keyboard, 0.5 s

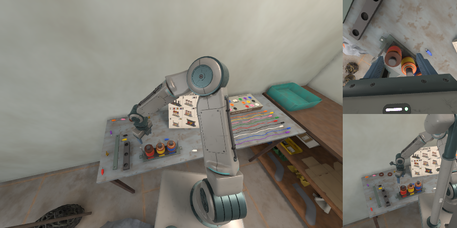R -161 627 362, -3 100 2, 53 0 85, 74. Base. Head 6 49. Camera 811, 0 75 66, 100 0 0

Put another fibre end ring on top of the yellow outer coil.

> a36 f36 w100 i2 j3
